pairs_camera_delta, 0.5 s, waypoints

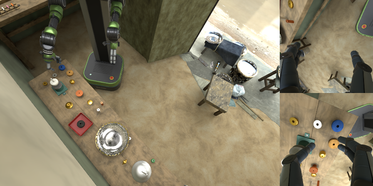R -660 -214 1229, -9 40 91, 37 -84 40, 59, tips 0 -38 145, 12 38 146, -12 38 147. L -210 -290 1276, -10 75 65, 0 -65 76, 126, tips 0 75 145, 12 -74 147, -12 -74 147. Base. Camera 1226, 9 -40 -91

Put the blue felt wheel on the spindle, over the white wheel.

R: position x=-12 y=-24 z=+91 rotation rx=-0.2 ry=+1.2 rz=+2.6 grip=+1 thumb thumb_x=+0 thumb_y=+0 thumb_z=+1 index index_x=+0 index_y=+1 index_z=+0 middle middle_x=+0 middle_y=+1 middle_z=+0 | L: position x=+0 y=-1 z=+0 | base forward=+0 left=+0 turn_left=+0.0
